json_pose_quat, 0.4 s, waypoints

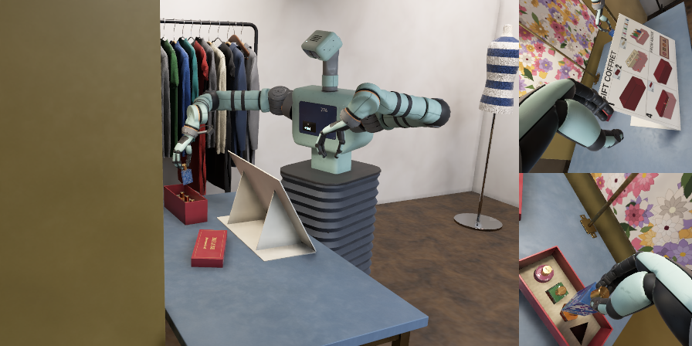R 529 -281 196, -16 0 -99, 99 -4 -16, 11, tips 12 29 104, 17 53 105, 4 52 104. L 452 345 351, -1 0 -100, -40 91 0, 23, tips 12 -22 104, 17 -58 105, 4 -57 105. Base. Camera 1691 1260 707, -69 -67 -27, -71 71 3
{"right": {"position": [0.529, -0.281, 0.196], "rotation": [0.056, -0.717, -0.692, 0.059], "gripper": 0.011, "thumb": [0.012, 0.029, 0.104], "index": [0.017, 0.053, 0.105], "middle": [0.004, 0.052, 0.104]}, "left": {"position": [0.452, 0.345, 0.351], "rotation": [0.005, 0.207, -0.978, 0.000], "gripper": 0.023, "thumb": [0.012, -0.022, 0.104], "index": [0.017, -0.058, 0.105], "middle": [0.004, -0.057, 0.105]}, "base": [0.000, 0.000, 0.000]}

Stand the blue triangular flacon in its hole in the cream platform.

{"right": {"position": [0.518, -0.334, 0.202], "rotation": [0.067, -0.853, -0.512, 0.076], "gripper": 0.000, "thumb": [0.014, 0.041, 0.100], "index": [0.017, 0.043, 0.102], "middle": [0.004, 0.049, 0.103]}}
